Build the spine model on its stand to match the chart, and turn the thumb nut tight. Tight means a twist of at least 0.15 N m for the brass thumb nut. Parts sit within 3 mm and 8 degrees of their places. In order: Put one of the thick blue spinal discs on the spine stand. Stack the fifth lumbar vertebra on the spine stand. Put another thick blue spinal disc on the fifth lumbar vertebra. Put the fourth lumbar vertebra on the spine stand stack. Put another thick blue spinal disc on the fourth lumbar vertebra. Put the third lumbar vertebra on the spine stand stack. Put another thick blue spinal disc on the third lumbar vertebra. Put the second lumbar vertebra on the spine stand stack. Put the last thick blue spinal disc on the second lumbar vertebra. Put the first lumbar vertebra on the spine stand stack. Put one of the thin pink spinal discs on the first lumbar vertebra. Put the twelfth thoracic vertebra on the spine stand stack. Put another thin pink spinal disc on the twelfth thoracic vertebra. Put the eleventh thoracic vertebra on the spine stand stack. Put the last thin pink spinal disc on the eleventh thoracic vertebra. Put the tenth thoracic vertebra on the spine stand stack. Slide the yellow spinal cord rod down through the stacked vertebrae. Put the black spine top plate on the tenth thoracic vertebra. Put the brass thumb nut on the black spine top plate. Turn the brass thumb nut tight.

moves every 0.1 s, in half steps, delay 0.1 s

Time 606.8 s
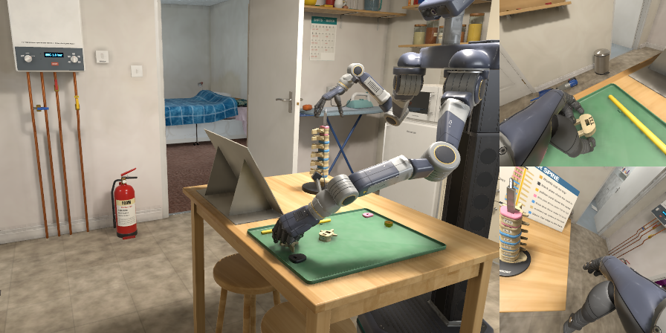C514 R591561732500600500400500494096t515488623i521606624m504606625r487607622l472604602e675560746 L527630532487588545596500528033t514486624i515421625m506456574r490460566l478461560e634569533

hold
L502500500t501496500i500504500
Lt501495500i500505500
L502500500i500505500
Lt500496500i500505500
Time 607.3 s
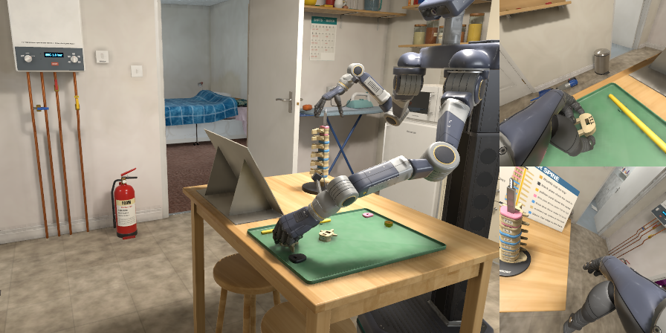C514 R591561732500600500400500494096t515488623i521606624m504606625r487607622l472604602e675560746 L527630532487589545596500528027t515483624i515424626m506456574r490460566l478461560e633569533

Lt500496500i500505500
Li500505500
Lt500498500i500503500
Lt500492498i501509498m500500498r500500498l501499498
Lt501485497i502515496m500500497r500500497
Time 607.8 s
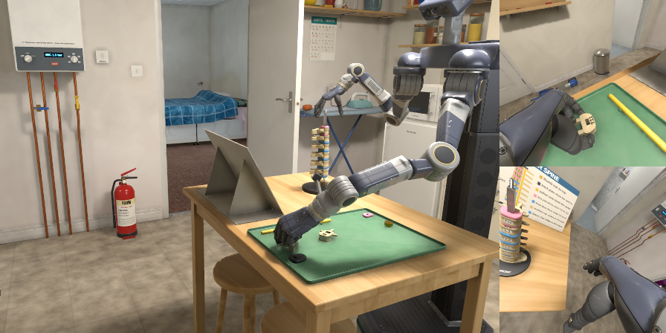C514 R591561732500600500400500494096t515488623i521606624m504606625r487607622l472604602e675560746 L527630532487589545596500528023t515480625i515428626m507456574r490460566l478461560e633569533

Lt501483496i502517495m500500497l501499497
Lt501482496i502517496m500500497r500500497
L502494502m500500497r500500497l501500498
L502476502m500500497l500500498
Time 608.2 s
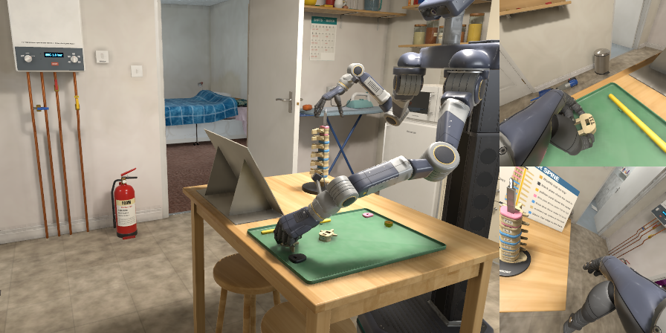C514 R591561732500600500400500494096t515488623i521606624m504606625r487607622l472604602e675560746 L527630532487589545596500528021t515479624i515430625m507456570r490460563l479460557e633569533

L505454505m500500497r500500497l500500498
L506428519500504500500e517486472
L509412539502510500500m500500497r500499497l500499498e517482470
L515410560502516500500e512484477
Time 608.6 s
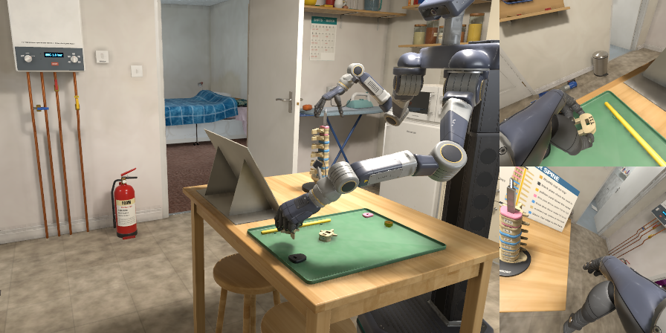C514 R591561732500600500400500494096t515488623i521606624m504606625r487607622l472604602e675560746 L528618535488589545597500526021t515479624i515429625m507456567r490460560l479460554e636568529

L518414576500522500500m500500497r500499498l500499498e507484482
L521420584500524500500e498484488
L522426589502526500500t502483497m500499498r500499498l500499498e492484491
L521430594502528500500e483482495
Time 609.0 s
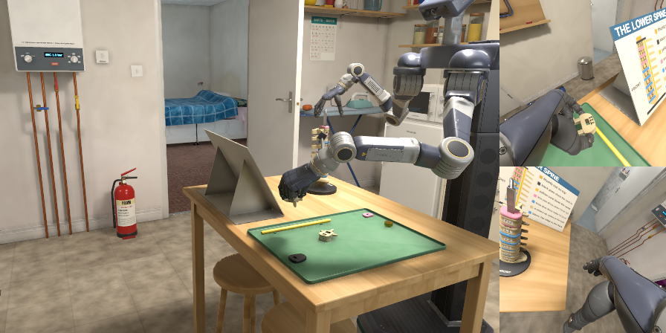C514 R591561732500600500400500494096t515488623i521606624m504606625r487607622l472604602e675560746 L532600553495589546599500510021t515479624i515429625m507456564r490459558l478459552e639564525

L523436595500530500500e475482498
L524438597500530500500r500498499e470478501
L524440599502532500500e465476506
L524440599502532500500e459476511
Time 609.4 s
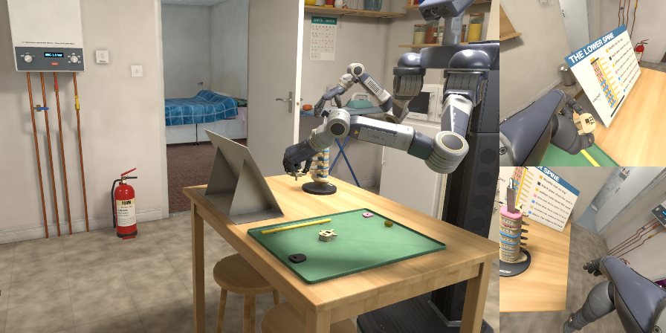C514 R591561732500600500400500494096t515488623i521606624m504606625r487607622l472604602e675560746 L537586574506589546599500487022t515479624i515429625m507455563r490458556l478458551e634560524

L524442599500532500500e454474515
L527444601500534500500e451472519
L527444601502534500500e448470526
L527444603502532500500e445468532
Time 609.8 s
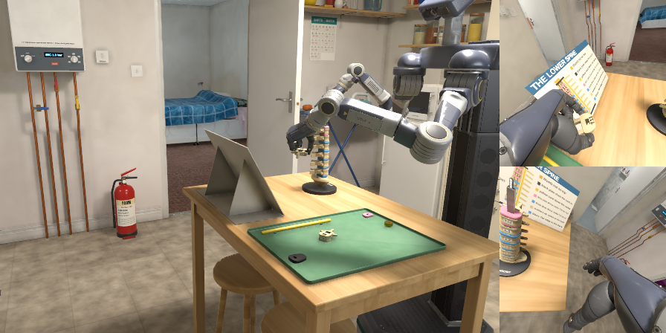C514 R591561732500600500400500494096t515488623i521606624m504606625r487607622l472604602e675560746 L543573597518589543593500462022t515479624i515429625m507455563r490457556l478458551e624554527

L527448603500532500500e444466539
L527450603500532500500e443464545
L529450602502532500500
L531450602502532500500
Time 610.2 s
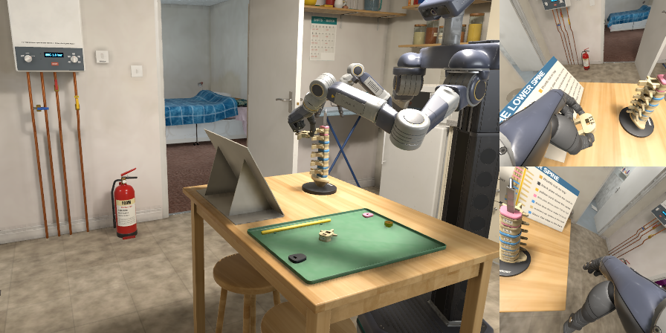C514 R591561732500600500400500494096t515488623i521606624m504606625r487607622l472604602e675560746 L549562620528588537580500441022t515479624i515429625m507455563r490457556l478458551e612546536

L531450602500530500500
L531452604500528500500e454460569
L533454604500528502500e457458577
L535456603502526502500e464460580
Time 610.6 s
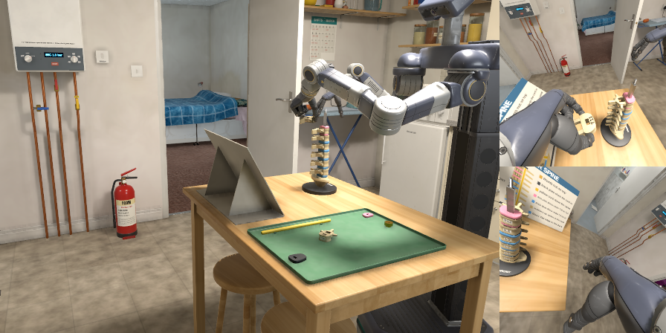C514 R591561732500600500400500494096t515488623i521606624m504606625r487607622l472604602e675560746 L556551643536588530564499424022t515479624i515429625m507455563r490457556l478458551e601538550

L539458601502522500500
L539462592500520500500
L537468581500516500500
L533480559502512500500
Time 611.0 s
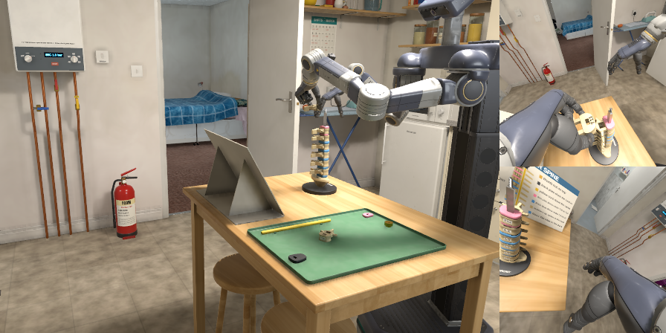C514 R591561732500600500400500494096t515488623i521606624m504606625r487607622l472604602e675560746 L564543665541588523550499413022t515479624i515429625m507455563r490457556l478458551e594530568

L527492536
L517496513500502502500
hold
L501498496502500500500
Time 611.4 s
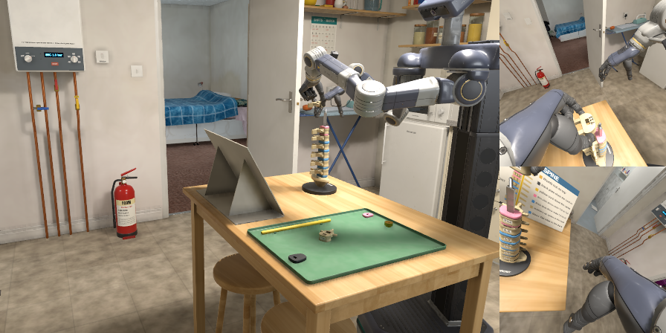C514 R591561732500600500400500494096t515488623i521606624m504606625r487607622l472604602e675560746 L568541672541589521546500411022t515479624i515429625m507455563r490457556l478458551e593528576

hold
L504500499500500500500
L515500505
L524502510
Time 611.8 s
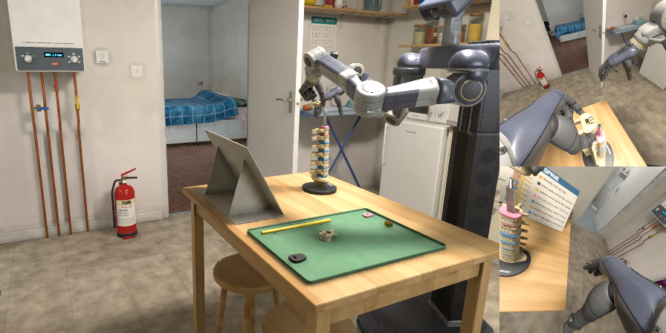C514 R591561732500600500400500494096t515488623i521606624m504606625r487607622l472604602e675560746 L569541672542588522546500411022t515479624i515429625m507455563r490457556l478458551e593529576

L526502511500502500500e500496500
L524502508e500494498
L517500505e500502502
L511502502
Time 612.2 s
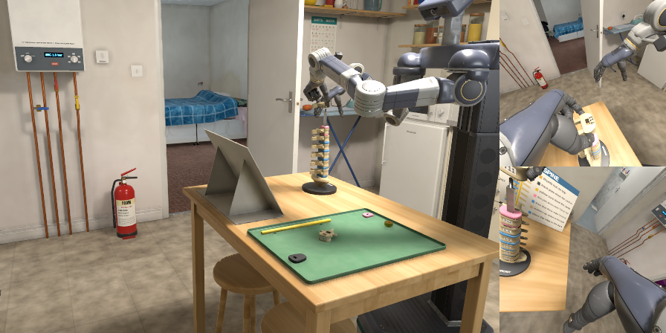C514 R591561732500600500400500495096t515488623i521606624m504606625r487607622l472604602e675560746 L574542675542588521545500411022t515479624i515429625m507455563r490457556l478458551e593528576

L506506499
L504510497
L502516498
L502520498
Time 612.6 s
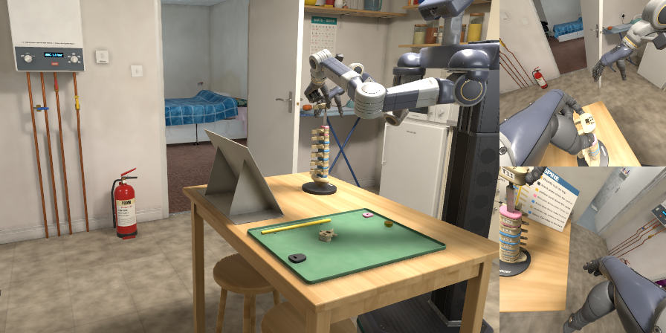C514 R591561732500600500400500494096t515488623i521606624m504606625r487607622l472604602e675560746 L574544675542588521545500411022t515479624i515429625m507455563r490457556l478458551e593530576

L504522497
L504526497
L502536498
L502544498
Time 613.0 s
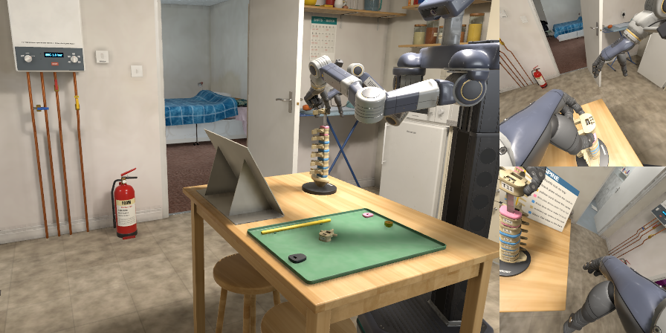C514 R591561732500600500400500494096t515488623i521606624m504606625r487607622l472604602e675560746 L574550675542588521545500411022t515479624i515430625m507455563r490457556l478458551e594533575

L504548499
L504544499500500502500e505520495
L502532498
L502520498
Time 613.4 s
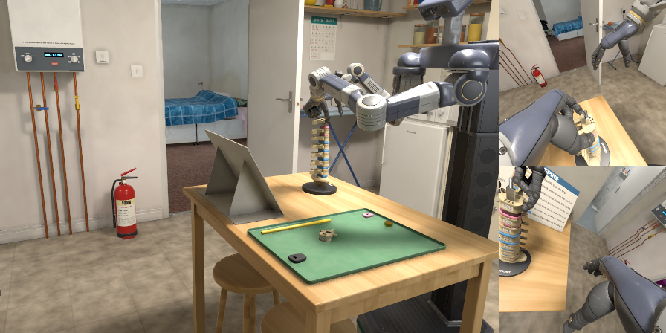C514 R591561732500600500400500494096t515488623i521606624m504606625r487607622l472604602e675560746 L574560675542588521545500411022t515479624i515430625m507455563r490457556l478458551e595539574

hold
L504502499
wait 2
Lt501482496i502516496
Lt501487498i501509499
Lt500502502i500495502m500501503r500501502
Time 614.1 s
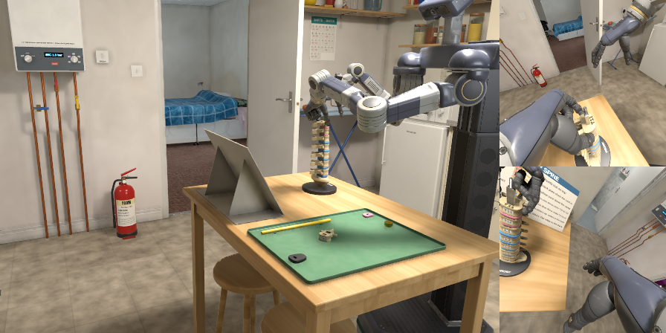C514 R591561732500600500400500494096t515488623i521606624m504606625r487607622l472604602e675560746 L574562675541589521545500411022t516479624i515430625m507455563r490457556l478458551e596540573

Lt500516502i500477501m500501507l500501501
Lt500529499i500470499m500501509r500502505l500501504
Lm500501508r500502508l501502507
L502498498t500518497i501485497m500500505l501501504
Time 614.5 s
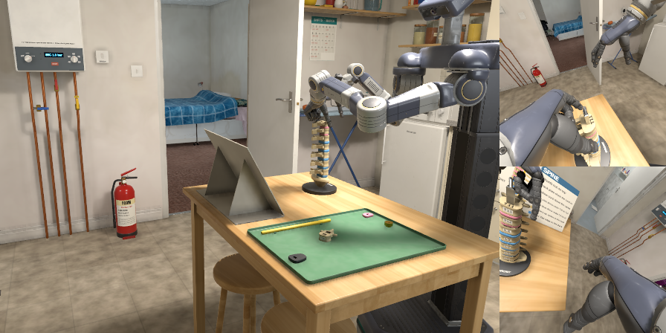C514 R591561732500600500400500494096t515488623i521606624m504606625r487607622l472604602e675560746 L574562676542589521545500411053t516499626i515404626m507457571r490459559l478459553e596540573

Lt499509498i500493498
Lt500505499r500500502l500500502
Ll500500502
L502490498t500494501i500507501l500501503
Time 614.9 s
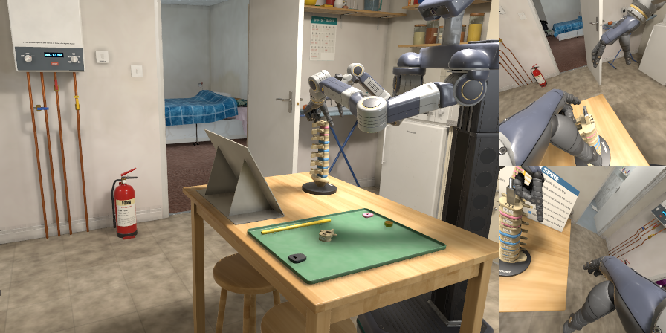C514 R591561732500600500400500494096t515488623i521606624m504606625r487607622l472604602e675560746 L574562675541589521545500411071t515512623i515394624m507457574r490460565l478460557e596540573

L504470497t500487501i500511501
L503444495t500485499i500512501
L505418493t500487495i500513493e489452504
L509410482t500489489i500514486
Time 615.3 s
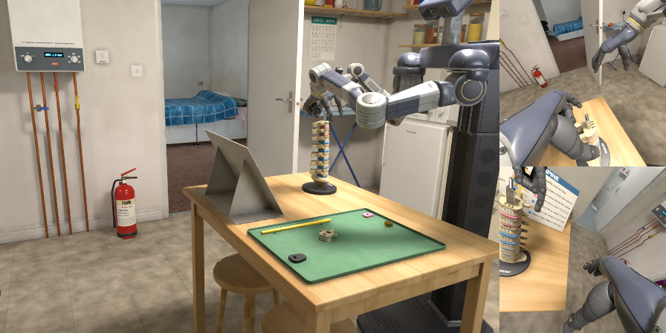C514 R591561732500600500400500494096t515488623i521606624m504606625r487607622l472604602e675560746 L574553675542588521545500411051t515498624i515407625m507457574r490460566l478461560e595537574

L516426465t501488484i501513483
L524452443t501489487i501510489
L530486419500500500500t499497497i500501499
L537516404498498500500t499500498i500500499e523528413
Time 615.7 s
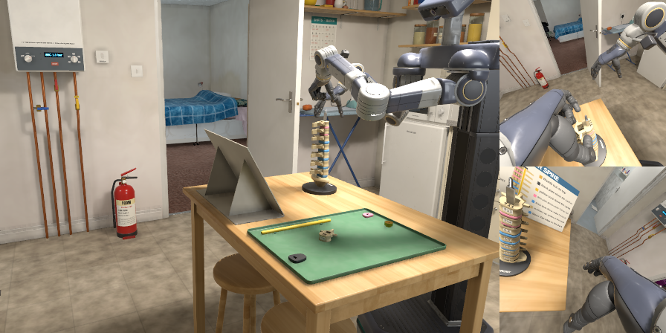C514 R591561733500600500400500494096t515488623i521606624m504606625r487607622l472604602e675560746 L578540666541589521545500411028t517484608i516424608m507457574r490460566l478461560e594530569

L541540399498498502500t500497498i500502498e535542404
L541556401498498502500t501493496i501507496m500500499r500500499l501500499e547556410
L538566406498498502500t500500499i500502500m499500500r500500501l501500500e558562416
L536574410498498502500t500499500i500500501e568564425
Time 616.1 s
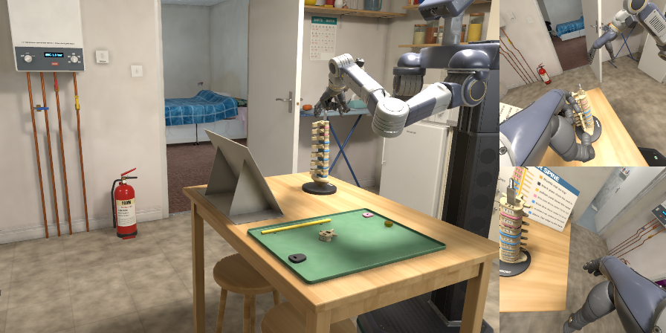C514 R591561732500600500400500494096t515488623i521606624m504606625r487607622l472604602e675560746 L586550644539590521548500412023t516480606i517427607m507457574r490460565l479461559e602540548

L535578414496498503500m500500501r500500501e577566431
L536582416496498503500e585566442
L534586421496498503500e595564450
L531588423497496505500e603562461
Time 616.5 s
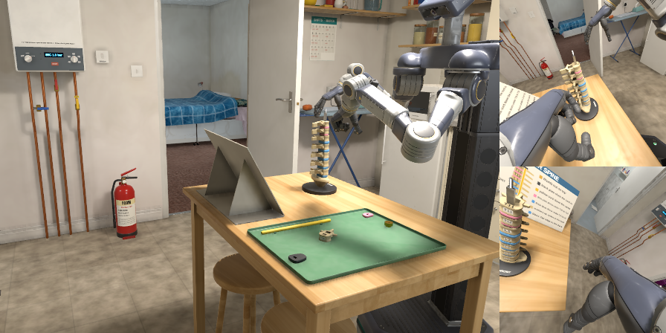C514 R591561732500600500400500494096t515488623i521606624m504606625r487607622l472604602e675560746 L594568625537591521550500413024t516480607i516426608m506457574r490460566l479461560e619555533

L529590428e608558470
L528594432498498502500e609554482
L527596434496496503500e609548494
L525600438496496503500e604538503
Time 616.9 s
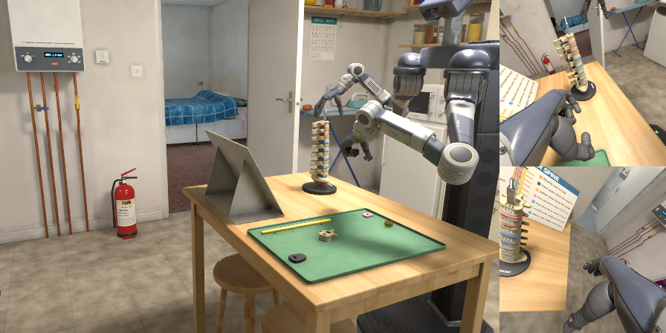C514 R591561732500600500400500494096t515488623i521606624m504606625r487607622l472604602e675560746 L600589610534592521552501415024t516480607i516426608m506457575r490460566l479461560e644568526

L522602443496498503500e597530509
L519602450497498505500e582522514
L517598460e564516515
L511586472498498502500e541512515
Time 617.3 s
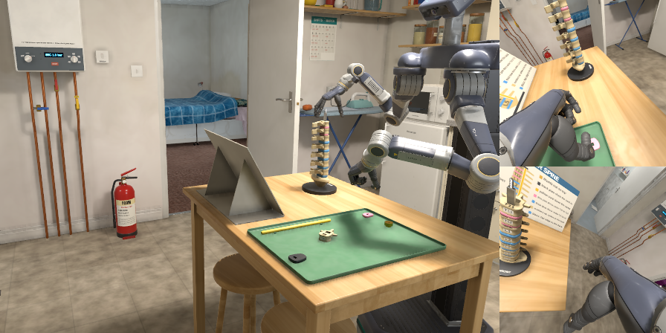C514 R591561732500600500400500494096t515488623i521606624m504606625r487607622l472604602e674560746 L604612598531593520554500416024t516480607i516426608m506457575r490460566l479461560e666576528

L507564484
L505540493
L501516496
hold
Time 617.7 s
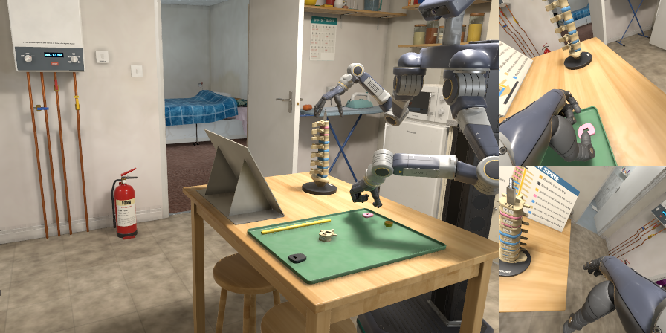C514 R591561732500600500400500494096t515488623i521606624m504606625r487607622l472604602e674560746 L606624595530593520554500416024t516480607i516426608m506457575r490460566l479461560e673578531

hold
L502498500
L502506500
L500524500500502500500
L500536500500504500500
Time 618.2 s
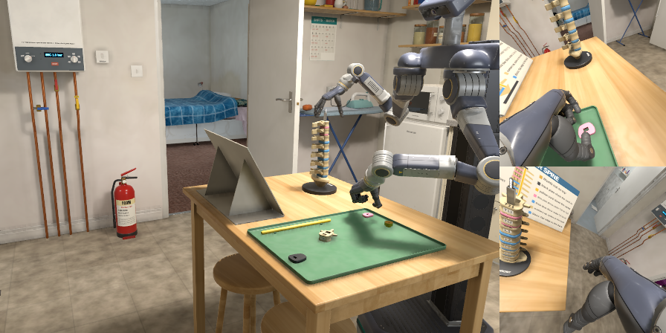C514 R591561732500600500400500494096t515488623i521606624m504606625r487607622l472604602e674560746 L606625595530593520554500416024t516480607i516426608m506457575r490460566l479461560e673578531

L502538500498504500500
L502534500
L502524500500502500500
L502514500
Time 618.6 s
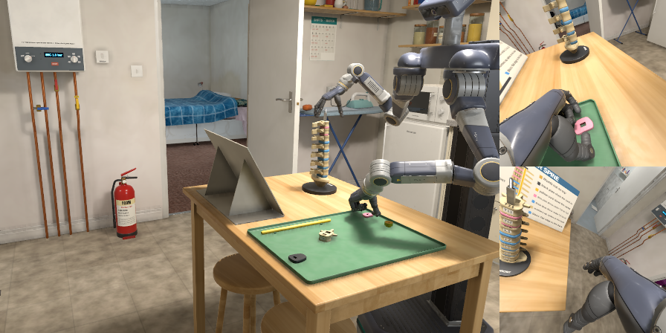C514 R591561732500600500400500494096t515488623i521606624m504606625r487607622l472604602e674560746 L605633595531593518552499415024t516480607i516426608m506457575r490460566l479461560e672580533

hold
hold
hold
Lt501495500i501505500
hold
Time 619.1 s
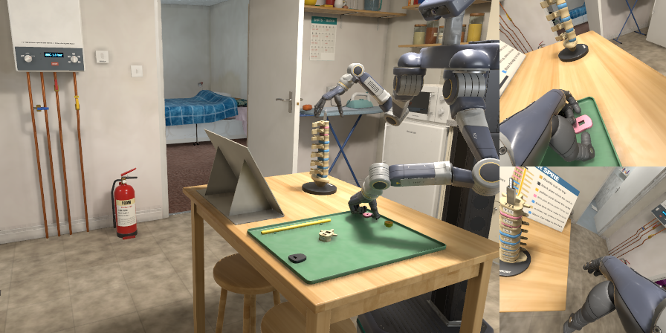C514 R591561732500600500400500494096t515488623i521606624m504606625r487607622l472604602e674560746 L606635595531593518552500414024t516480607i516426608m506457575r490460566l479461560e672580533

Li501505500
Lt500498500i500505500
Lt500498500i500505500
Li500505500
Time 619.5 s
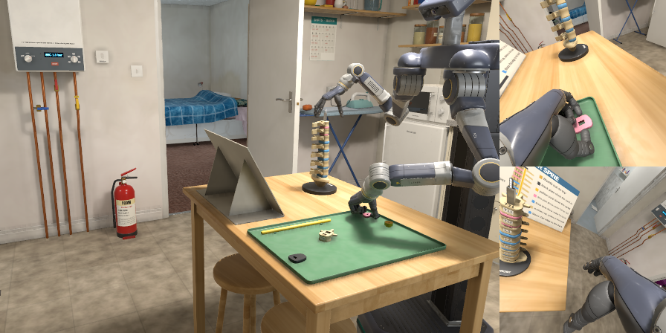C514 R591561732500600500400500494096t515488623i521606624m504606625r487607622l472604602e674560746 L606635595531593518552500414015t517475607i517433608m506457575r490460566l479461560e672580533

Lt501497500i501505500
Lt500498500i500503500
Lt500498498i501503498m500500499r500500499
Lt500494497i501506496m500500497r500500497l500500498
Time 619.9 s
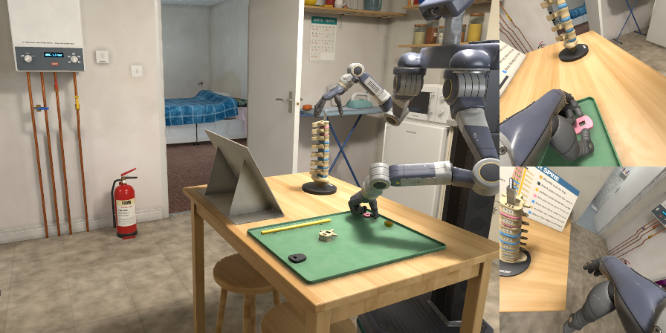C514 R591561732500600500400500494096t515488623i521606624m504606625r487607622l472604602e674560746 L606635595531593518552500415013t517474607i517436609m506457574r490460566l479461560e672580533

Lt501491496i502509495l500500497
Lm500500497r500500497l501500497
L502492498t501490496i502511495m500500497r500500497l501500497
L502474498t500491496m500500497
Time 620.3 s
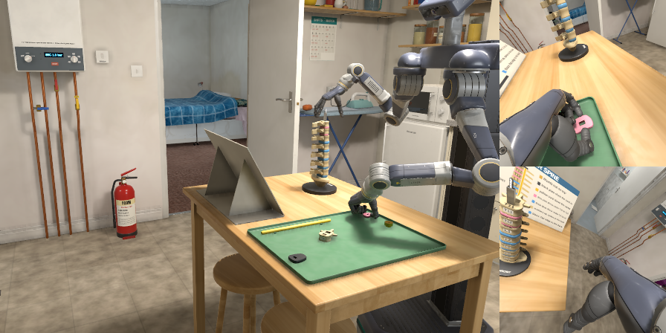C514 R591561732500600500400500494096t515488623i521606624m504606625r487607622l472604602e674560746 L606635595531593518552500414013t518473607i518435608m506456571r491460563l479461557e672580533

L498452498500496500500m500500497r500500497l500500498
L491434496500484500500t500493497i501509497m500500497r500500497l500500498
L480434489500472500500t499496498i500506498m500500497l500500498
L460454481500460500500m500500497r499499497l500499498
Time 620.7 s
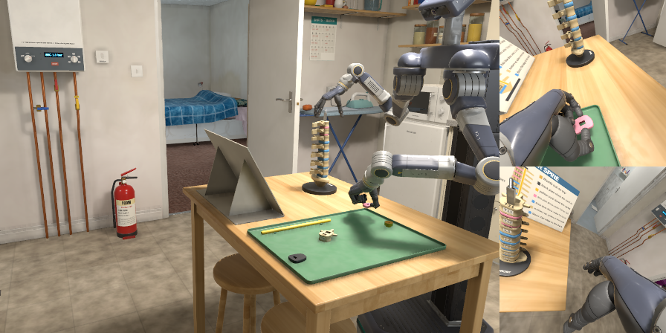C514 R591561732500600500400500494096t515488623i521606624m504606625r487607622l472604602e674560746 L604623594529593521559499419013t518473607i518435608m506456567r491460560l479461554e672578531

L447480477500454500500m500500497
L445510477500452500500m500499498
L456536480500458502500i501506497r500499499l500499499
L475560488500472502500t500494497i501507497m500499499
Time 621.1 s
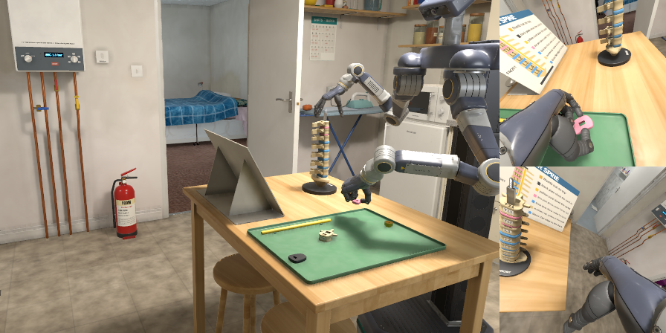C514 R591561732500600500400500494096t515488623i521606624m504606625r487607622l472604602e674560746 L592621590521593529583499444013t517473607i517435608m506456564r490459557l479460552e674580534

L491566496500484502500i501508496r500499499l500499499
L498552498t500492496i502509496r500499499l500499499
L500532498
Lr500499499
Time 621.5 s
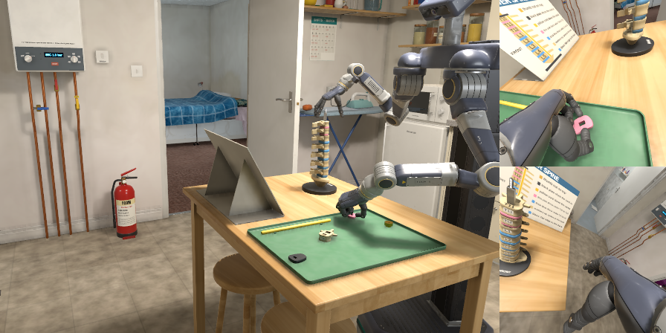C514 R591561732500600500400500494096t515488623i521606624m504606625r487607622l472604602e674560746 L589634589517593532588500453013t517473607i518435608m506455563r490458556l478459551e678584540

L502502500500500500500
hold
hold
Lt500495498i500506498
Lt500499500i500501500
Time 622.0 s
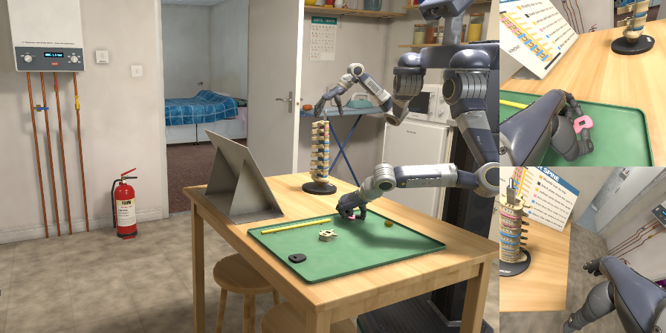C514 R591561732500600500400500494096t515488623i521606624m504606625r487607622l472604602e674560746 L589635589517593532588500453013t517473607i518435609m506455563r490457556l478458551e678584540

Lt500501500i500499500
L502496500t499503500i500497500
L502478500t500505501i500496500
L502456498500498500500t499508501i499492500m500501502r500501502l500501501
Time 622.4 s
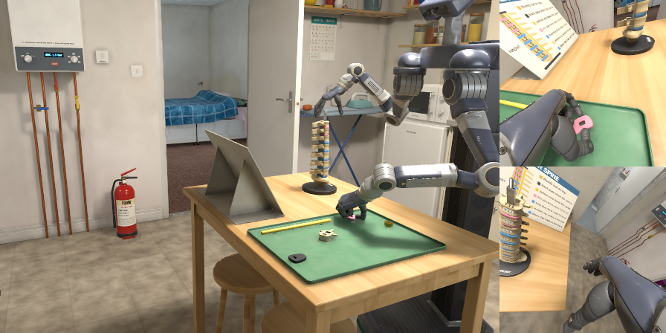C514 R591561732500600500400500494096t515488623i521606624m504606625r487607622l472604602e674560746 L589634589517593532588500453015t517474607i518434609m506455563r490457556l478458551e678584540

L502438500500488500500t500506499i499492499m500501506r500501504l500501504
L502428500502474500500t500503499m500502507l500501503e515486481
L504434497504460499500t500500499i499498499m500501507r500501506l501501505e521474468
L506444497504450499500m500500505l500500503e525472469
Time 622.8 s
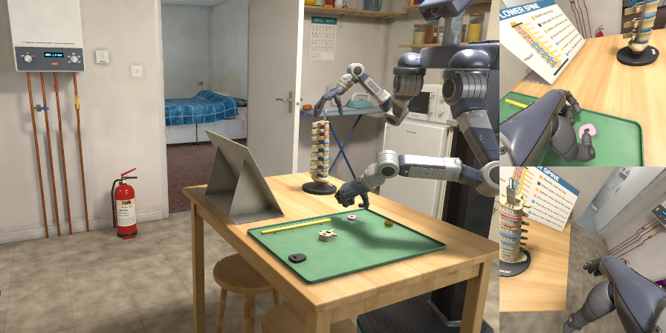C514 R591561732500600500400500494096t515488623i521606624m504606625r487607622l472604602e674560746 L589622589514593533593500462026t517482607i517425608m506457568r490459559l478459554e679582537

L506450499504446499500m500499504r500500504l500500503e523478480
L506454499506446499500r500500502l500500502e519488491
L504458499506446499500r500500502e513498504
L504462499504450499500e506506511
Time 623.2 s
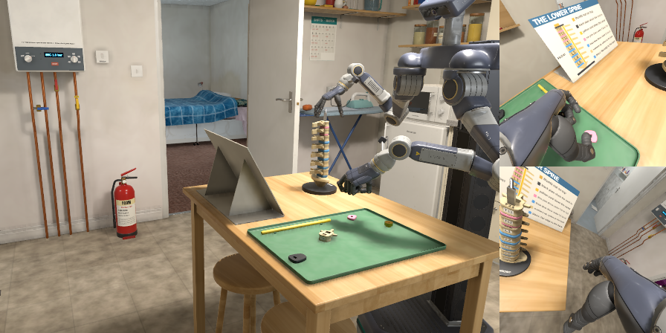C514 R591561732500600500400500494096t515488623i521606624m504606625r487607622l472604602e674560746 L590610589500592539600500501025t517481607i516425608m506456574r490459564l478460557e685577533

L502470500504458501500l501500501e498508511
L502480498502466502500r500500501e493508505
L502498498502472500500e492506503
L502516498502472500500l500501501e496504503
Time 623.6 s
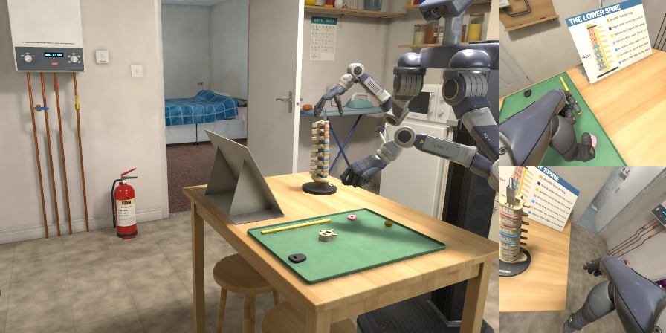C514 R591561732500600500400500495096t515488623i521606624m504606625r487607622l472604602e674560746 L589604589486591539594500533025t517481607i516425608m506456574r490459565l479460559e685579534

L504530497502462502500e495506507
L504538499504452501500e488510510
L504542501505448503500e472514511
L504544501503446504500e460518513
